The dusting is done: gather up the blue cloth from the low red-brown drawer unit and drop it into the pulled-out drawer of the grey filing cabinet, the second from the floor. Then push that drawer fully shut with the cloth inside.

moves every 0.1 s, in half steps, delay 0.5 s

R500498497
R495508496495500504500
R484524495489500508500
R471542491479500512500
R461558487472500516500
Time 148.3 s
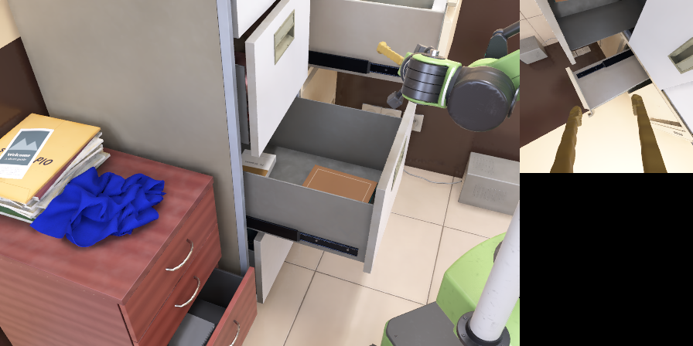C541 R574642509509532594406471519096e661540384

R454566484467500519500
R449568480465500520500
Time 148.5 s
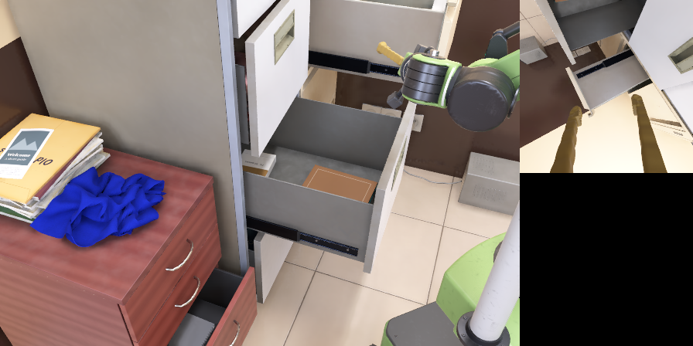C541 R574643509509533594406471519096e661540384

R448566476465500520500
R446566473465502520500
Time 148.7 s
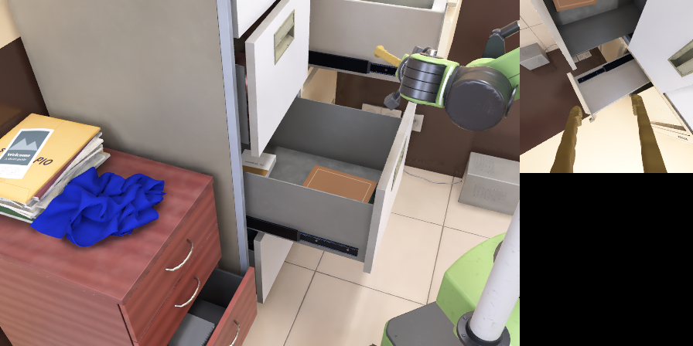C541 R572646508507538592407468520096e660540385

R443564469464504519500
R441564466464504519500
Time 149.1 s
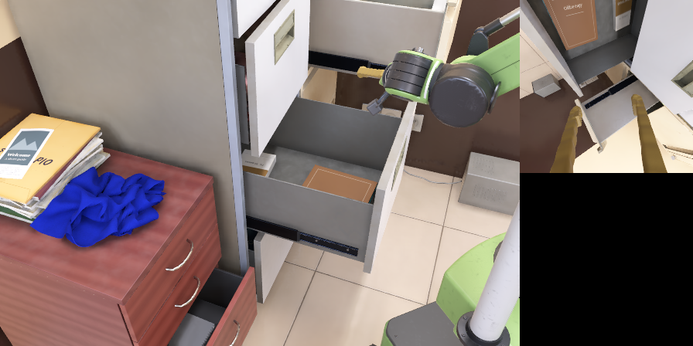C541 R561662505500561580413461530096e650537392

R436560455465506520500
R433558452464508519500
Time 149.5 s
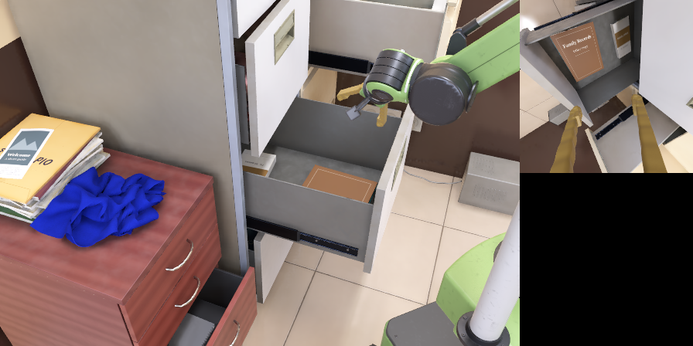C541 R550675499494576565419458541096e641536397

R419548443466512517500
R412542440467512519500
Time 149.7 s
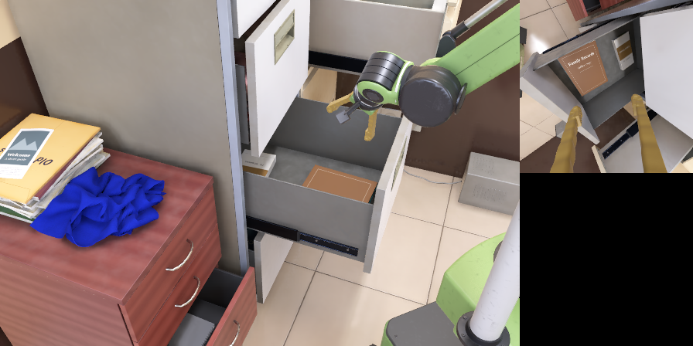C541 R543681495490582556423458548096e635536401

R408532441470516517500
R403524441472518516500
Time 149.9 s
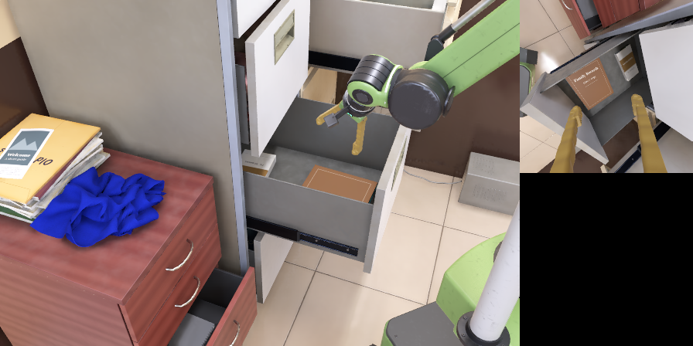C541 R536688490486588546428459556096e629536405

R400518444475518516500
R398510448477520516500
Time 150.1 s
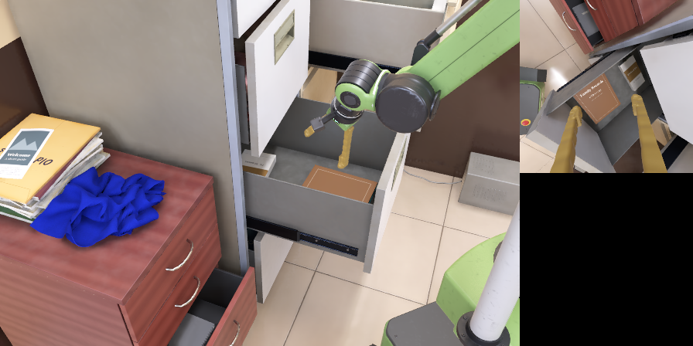C541 R528693484482592536433462564096e622537409

R396504455481522514500
R393500461482522513500
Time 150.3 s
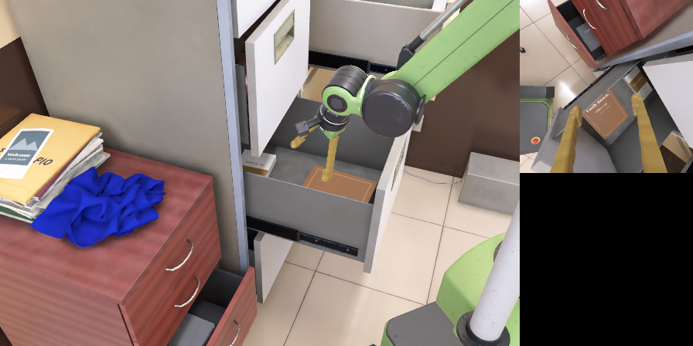C541 R516699477477594525441466573096e611539414

R389496469485522513500
R388494478487524512500
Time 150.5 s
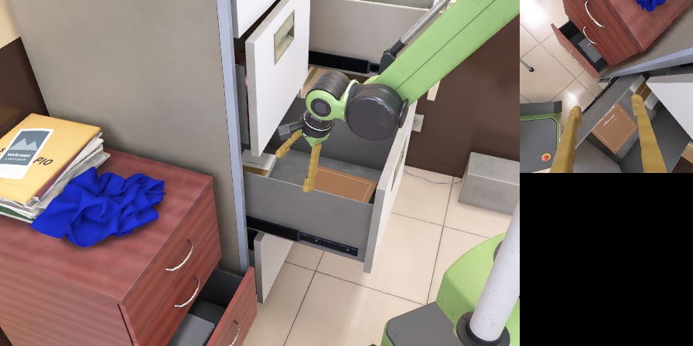C541 R508700472474595520446469578096e607540415

R388490485487526512500
R387488490488526511500
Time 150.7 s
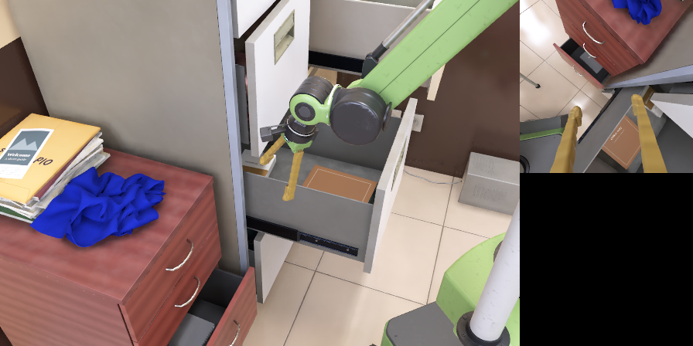C541 R494702466470594514456473586096e598543417

R388488495490526510500
R387488498491524509500
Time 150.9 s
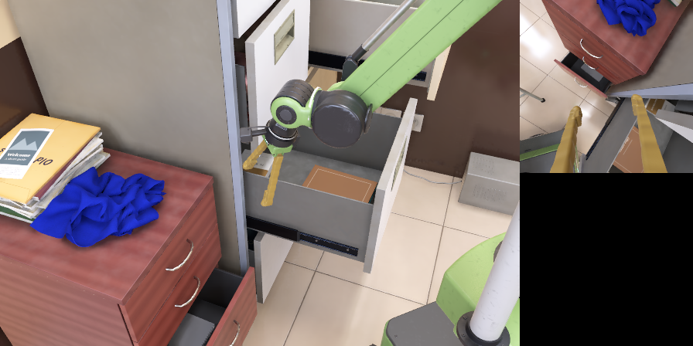C541 R483702463467594512464476590096e592545418

R387486500490524510500
R388486502490526510500
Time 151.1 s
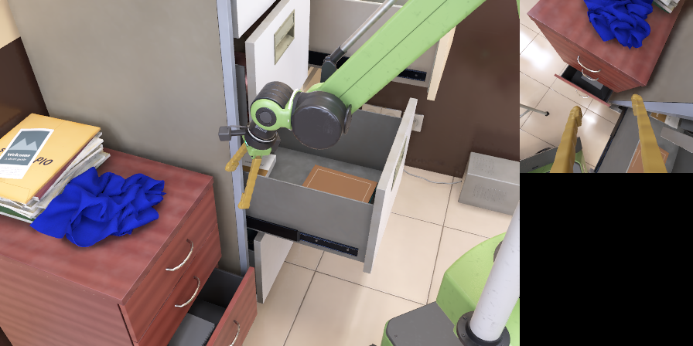C541 R474701462466593511471479593096e589546418

R388486502490526510500
R388486502491526509500
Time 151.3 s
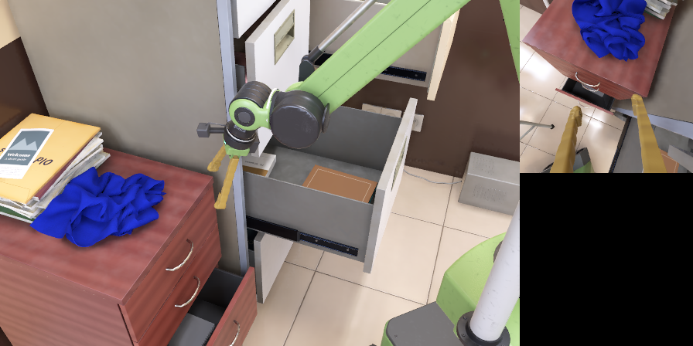C541 R462700461464593510481482597096e583549419

R387486505491526509500
R390486505490526510500
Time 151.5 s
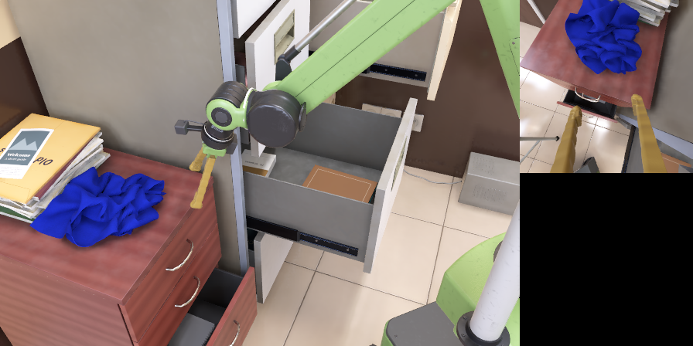C541 R450699461462592511490485598096e577552420

R405486505491522509500
R424488503493518507500
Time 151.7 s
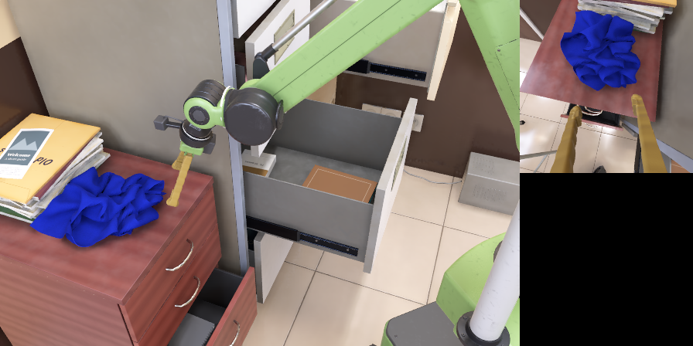C541 R435698462460591511503490599096e568557421

R452492502496512505500
R481496501
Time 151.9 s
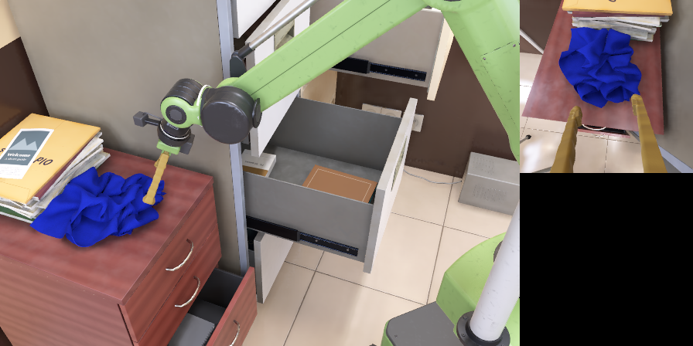C541 R426697462460591511510492599096e565559421

R497496500
hold
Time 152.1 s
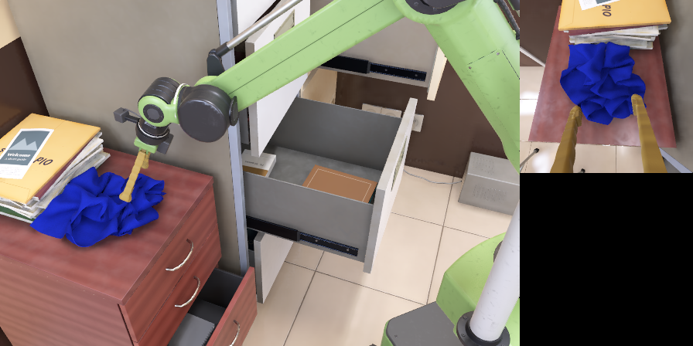C541 R414696463458590511520497598096e558564422

hold
hold
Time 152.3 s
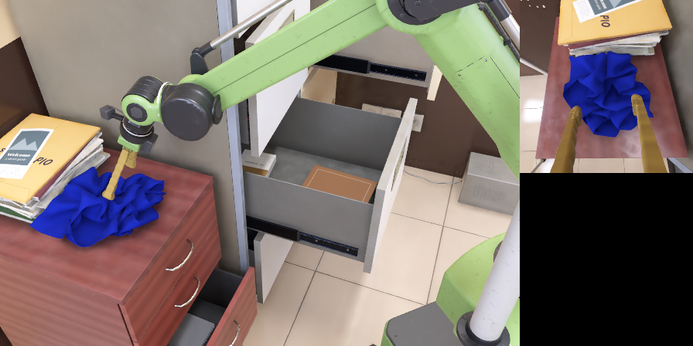C541 R407695463458590512525499597096e554568422

hold
R500496497
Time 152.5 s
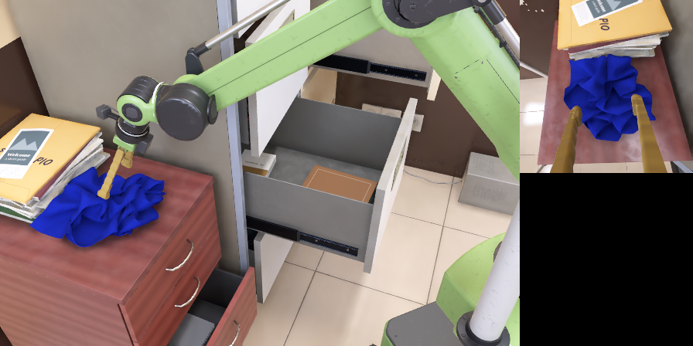C541 R406695463457590512526500596096e552569422

hold
hold
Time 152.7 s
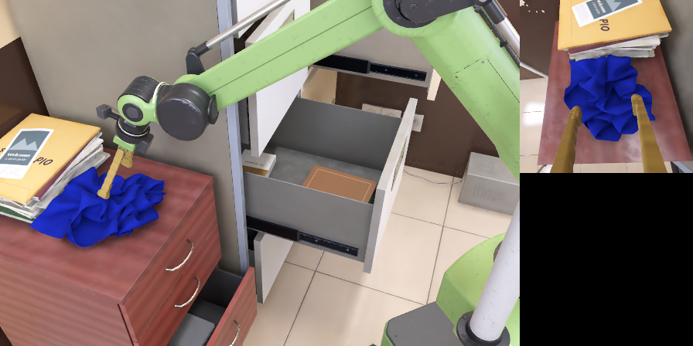C541 R406695463457590512526500596096e553569422

R502498499
hold
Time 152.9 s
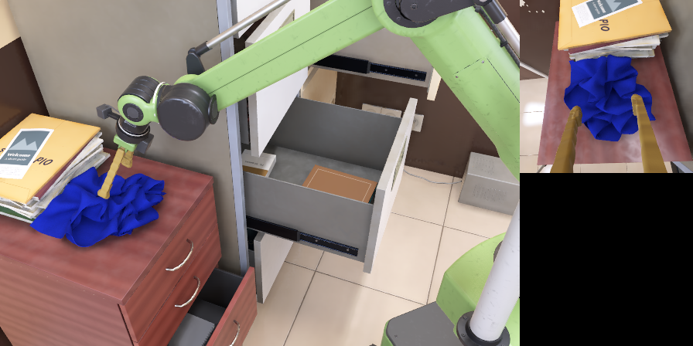C541 R406694463457589512526500596096e553569422

R499502498
R490520500
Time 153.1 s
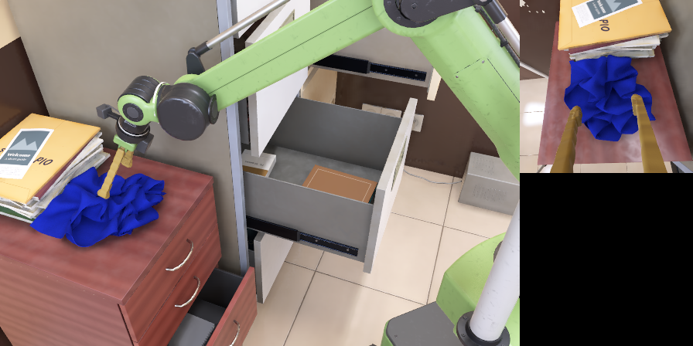C541 R406694463457589512526500596096e553569422

R482540503
R476556505
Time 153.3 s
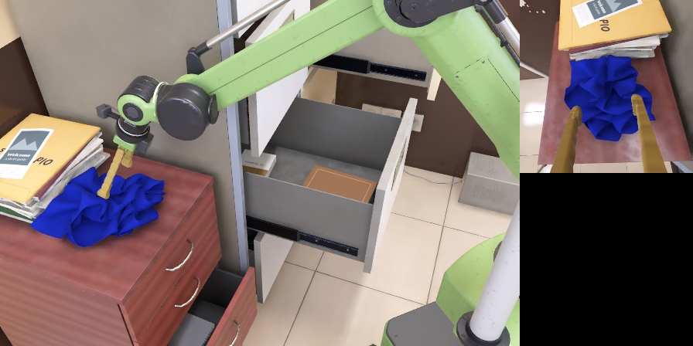C541 R406694463457589512526500596096e553569422

R474560504
R474558504498500501500
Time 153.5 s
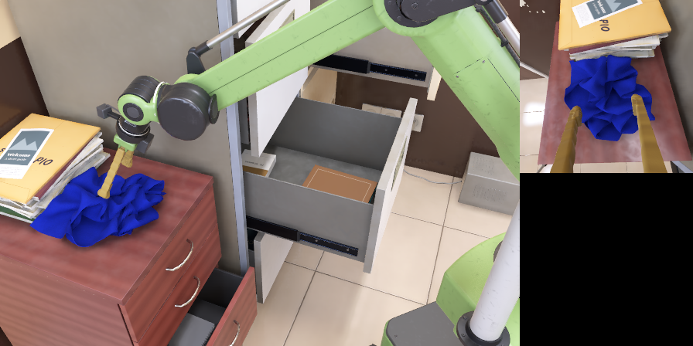C541 R406694463457589512526500596096e553569422

R476550505
R481544504
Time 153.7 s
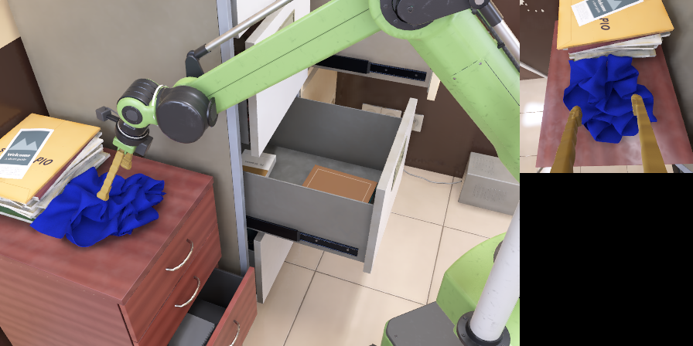C541 R405697464457589512526500596096e552570422

R482538503
R487530502
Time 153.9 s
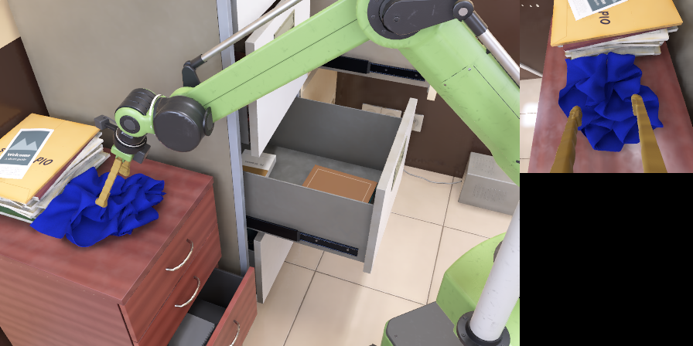C541 R402704464457589512526500596096e548574423

R488522501500500500490
R494508499500500500490
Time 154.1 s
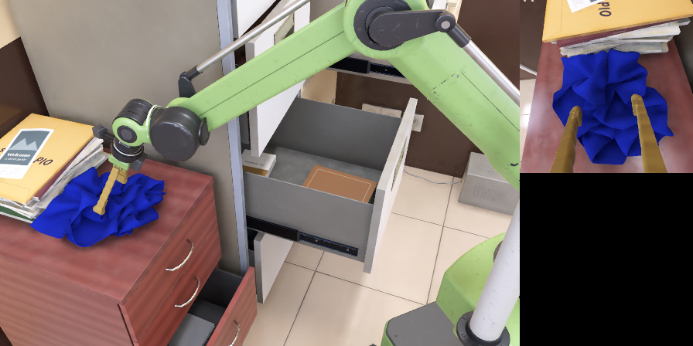C541 R398711465457589511526501596096e542581425

R499500498500500500490
R503494498
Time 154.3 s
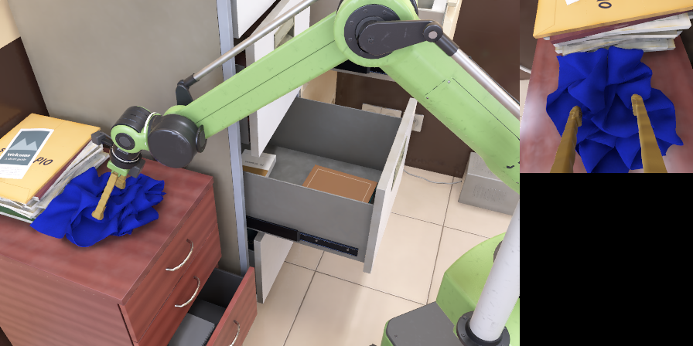C541 R397714465457589511526501596096e541583425

hold
R502494499
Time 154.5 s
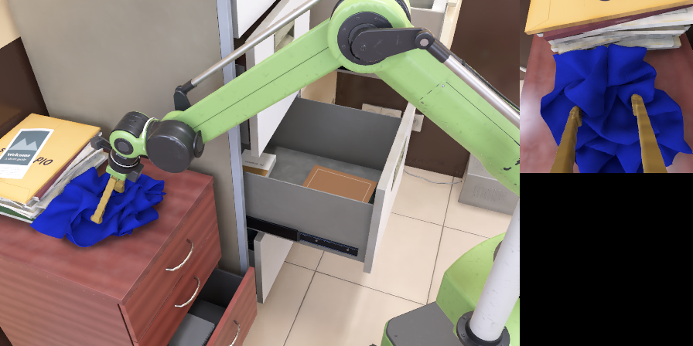C541 R395718466457589511526501596096e538585426

R502494499500500500490
R502496499500500500490
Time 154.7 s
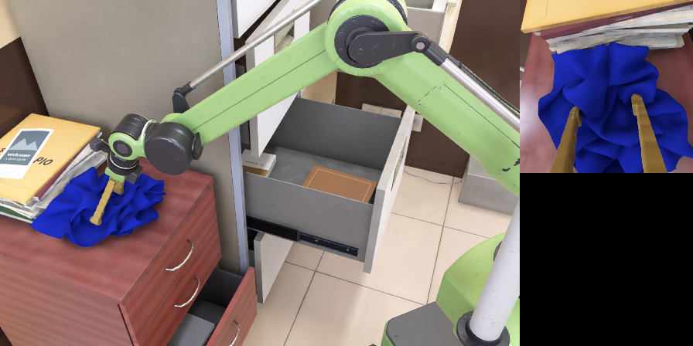C541 R395718466457589511526501596096e537587426

R502498499502500499490
R502498499502500499490
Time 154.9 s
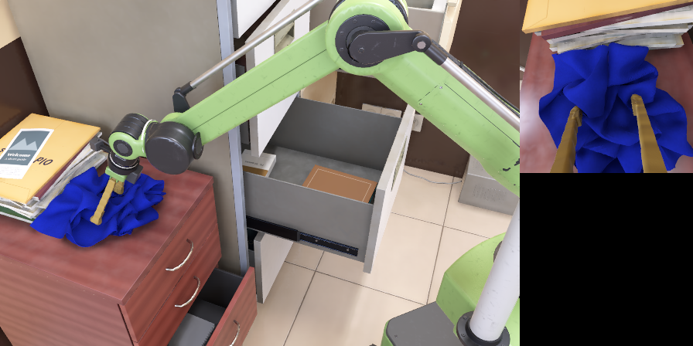C541 R395718466457589511526501597093e538587426

R500498497500500500490
R499498498500500500490
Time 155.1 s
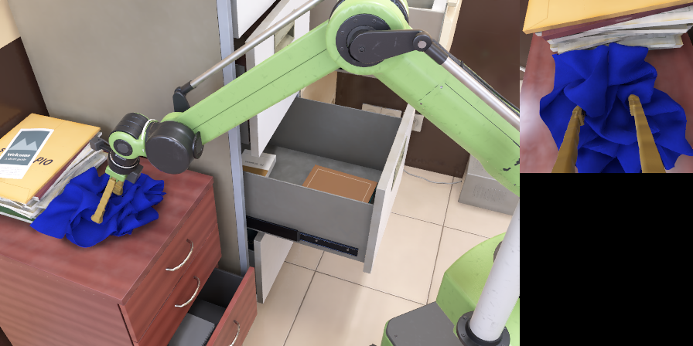C541 R395718466457589511526501597082e538586426

R499498498500500500490
R502498499500500500490
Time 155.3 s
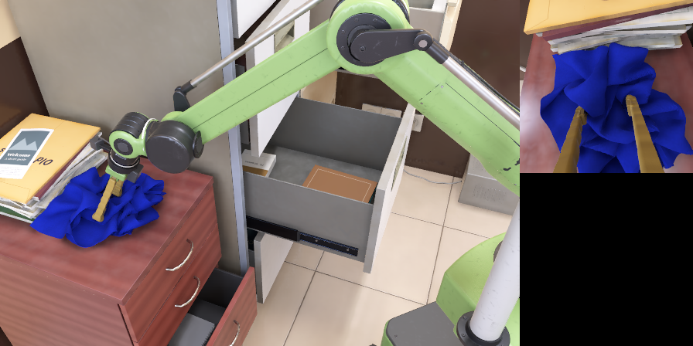C541 R395718466457589511526501597074e538586426

R502498499500500500490
R500498500500500500490
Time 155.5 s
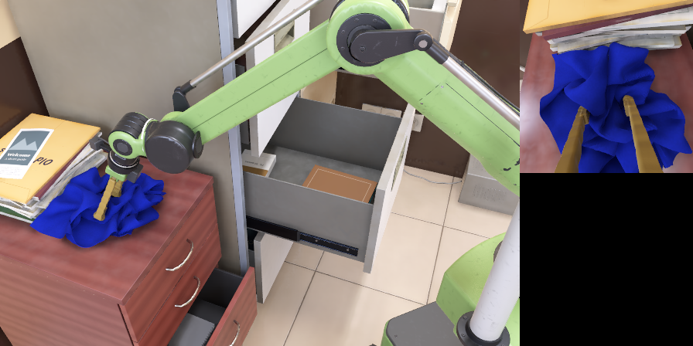C541 R395717466457590512526500597064e538586426

R499498498500500500490
R500498497500500500490
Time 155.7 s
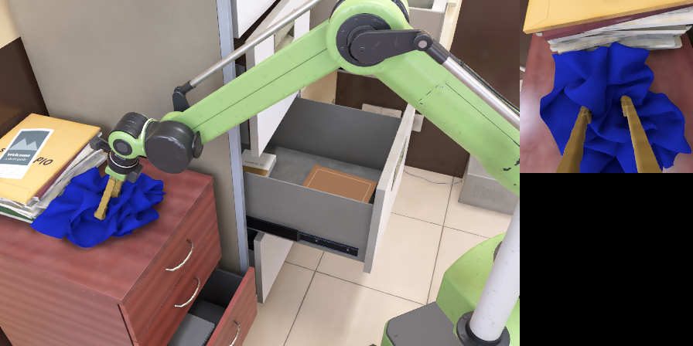C541 R395718466457590512526500597054e538586426

R500498497500500500490
R502498499500500500490
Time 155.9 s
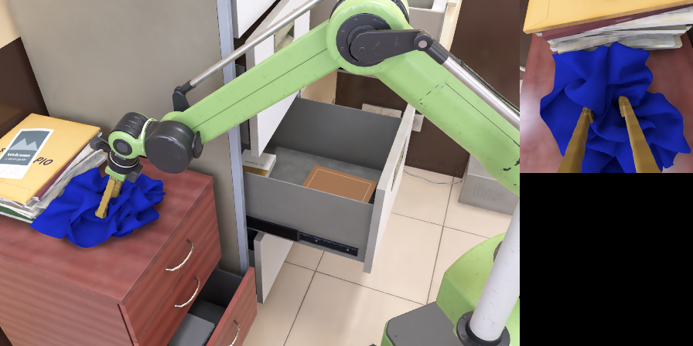C541 R395718466457590511526500597046e538586426

R500498500500500500490
R502498499500500500490
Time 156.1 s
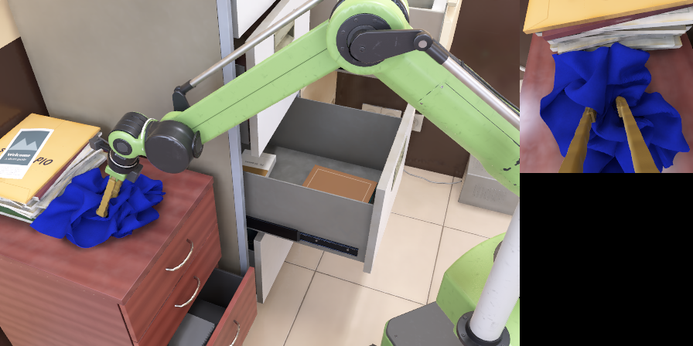C541 R395718466457590511526500597034e538586426

R499500498500500500492
R500498497500500500494
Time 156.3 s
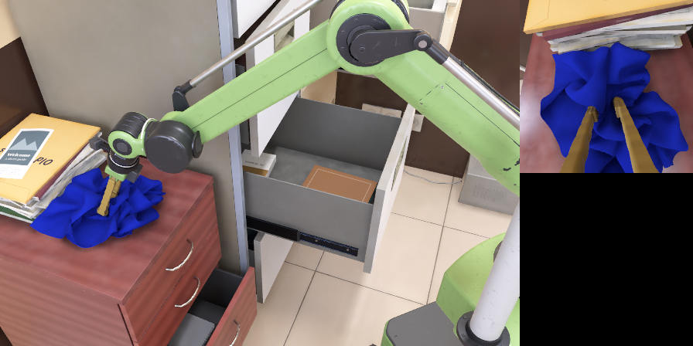C541 R395717466457590511526500597024e538586426

hold
hold
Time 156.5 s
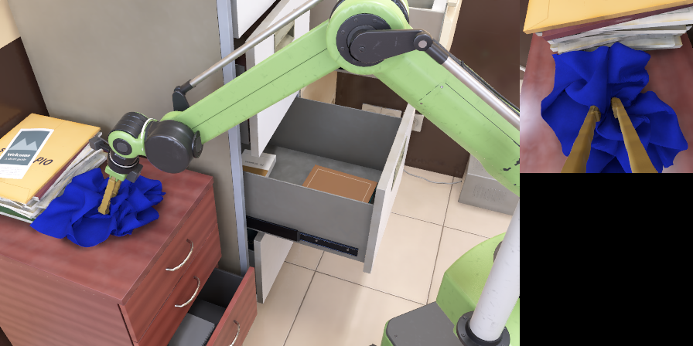C541 R395717466457590511526500597017e538586426

R500500500
hold
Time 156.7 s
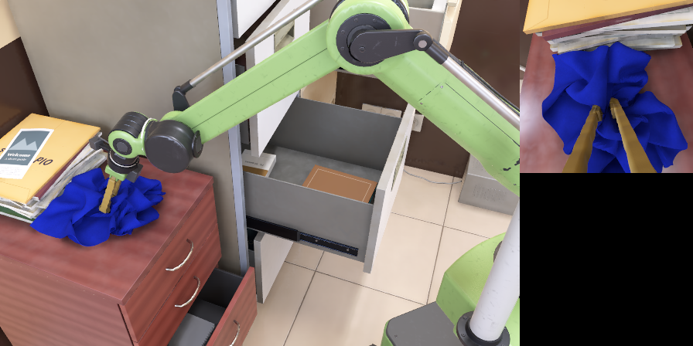C541 R395717466457590511526500597009e538586426

hold
hold
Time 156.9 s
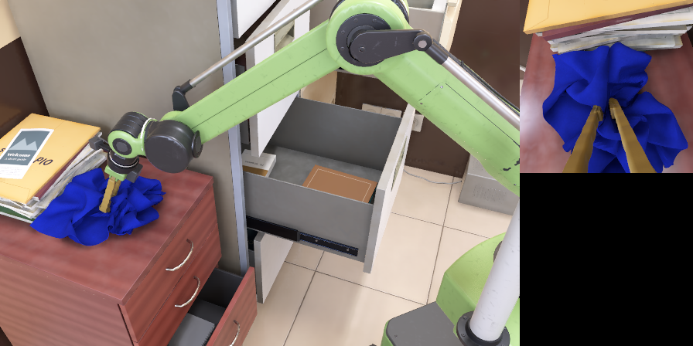C541 R395717466457590511526500597007e538586426

hold
hold
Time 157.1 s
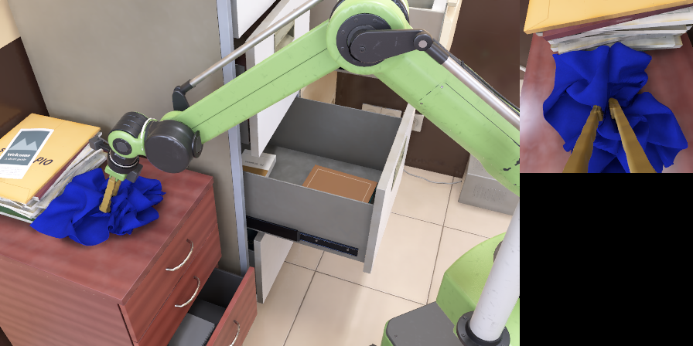C541 R395717466457590511526500597007e538586426

hold
R497482500501500502500
